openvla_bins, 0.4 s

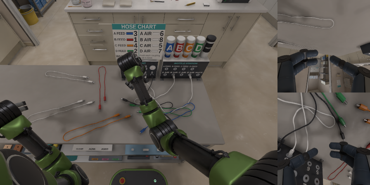R -18 -46 798, -11 55 83, -72 53 -45, 26, tips 0 -22 130, 12 21 130, -12 21 130. L -583 74 630, -32 -9 94, -91 30 -28, 27, tips 0 22 129, 12 -21 131, -12 -21 131. Base. Head 0 54. Camera 1566, 0 -58 -82

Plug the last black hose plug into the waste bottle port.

93 169 130 136 100 81 53 128 128 128 128 128 128 128 128 128 128 128 128 128 128 128 55 128 128 128 128 128 128 128 128 128 128 128 128 128 128
